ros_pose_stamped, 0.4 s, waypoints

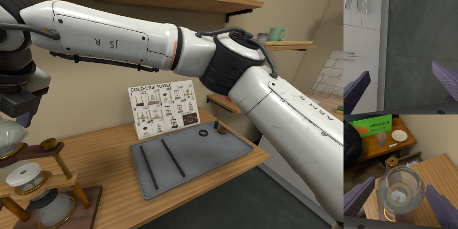R 489 207 1211, 35 57 -75, 85 -53 0, 104. L -319 -28 602, -19 -84 -50, -20 54 -82, 128. Base. Head -24 30. Camera 153 -37 1381, 79 -36 -50, -41 -91 0
right_pose: {position: {x: 0.4887, y: 0.2074, z: 1.2108}, orientation: {x: -0.816, y: -0.456, z: -0.313, w: 0.172}}
right_gripper: {position: 0.1043}
left_pose: {position: {x: -0.3188, y: -0.0278, z: 0.6021}, orientation: {x: 0.042, y: -0.866, z: 0.480, w: 0.135}}
left_gripper: {position: 0.1280}
base: {forward: 0.0000, left: 0.0000, turn_left: 0.000}
head: {pan: -0.425, tilt: 0.520}

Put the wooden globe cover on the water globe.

right_pose: {position: {x: 0.4786, y: 0.1623, z: 1.2499}, orientation: {x: -0.815, y: -0.455, z: -0.314, w: 0.172}}
left_pose: {position: {x: -0.3189, y: -0.0277, z: 0.6020}, orientation: {x: 0.042, y: -0.866, z: 0.479, w: 0.135}}
head: {pan: -0.423, tilt: 0.521}
